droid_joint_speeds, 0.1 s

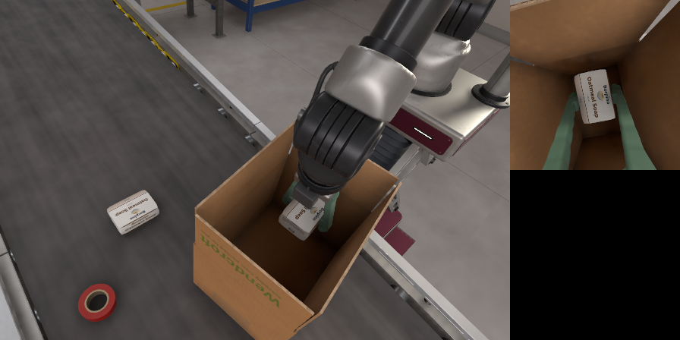R joints -15 46 -5 96 -2 54 3, 512 81 943, -27 -13 -95, -19 98 -9, 64. Torso joints 276. Camera 833 235 1409, -49 -45 -74, -75 65 10

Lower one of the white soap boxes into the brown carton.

[0.05, 0.46, 0.01, -0.08, 0.00, -0.38, -0.01, 0.39, 0.000]
